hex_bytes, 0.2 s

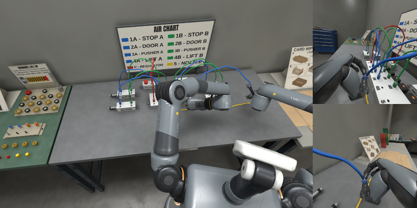R 542 741 668, -11 78 62, 94 -12 32, 2, tips 17 33 108, 25 57 109, 6 45 63, -14 43 56. L 157 741 629, -26 71 66, 96 11 26, 1, tips 16 -34 108, 25 -57 109, 6 -46 63, -14 -43 56. Base. Camera 854, -2 77 64, 100 3 0

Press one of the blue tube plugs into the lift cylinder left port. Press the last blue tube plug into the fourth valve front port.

82580E83D73182F8EFFFF8068207ED8007E67ED80080080080080080081B80584398E85364EFFF80C7D97E68008137ED800800800800800800800800800
